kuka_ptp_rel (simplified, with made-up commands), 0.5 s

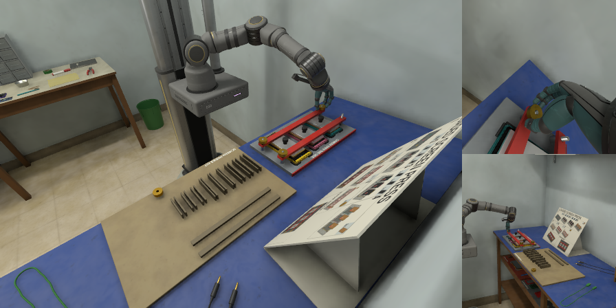R joints -64 77 -74 80 -69 -84 77, 503 289 839, 0 0 -100, 10 100 0, 29, tips 13 18 105, 20 60 105, 5 60 105. Torso joints 519. Base. Camera 947 -443 1288, -65 41 -64, 59 80 -9

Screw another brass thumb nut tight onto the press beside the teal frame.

PTP_REL {A1 -0.52, A2 -0.12, A3 -0.04, A4 0.82, A5 0.19, A6 0.85, A7 0.88}
GRIP(9.4)
SET_thumb({thumb_x 0.0, thumb_y 1.9, thumb_z -1.4})
SET_index({index_x 0.0, index_y -5.1, index_z 0.1})
SET_middle({middle_x 0.0, middle_y -2.1, middle_z -0.6})
